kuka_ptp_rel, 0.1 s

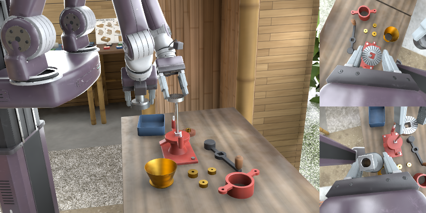R joints 1 14 36 118 63 39 19, 308 -67 246, -12 56 -82, 98 19 -1, 58. L joints -5 6 59 95 89 30 35, 411 45 227, 24 -52 -82, -91 -41 -1, 56. Torso joints 838. Base. Camera 453 -956 552, -9 93 -35, 100 8 -5

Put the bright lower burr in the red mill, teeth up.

R: GRIP(46.6)
L: PTP_REL {A1 0.01, A2 -0.05, A3 0.39, A4 -0.16, A5 0.61, A6 -0.18, A7 -0.18}
L: GRIP(46.6)
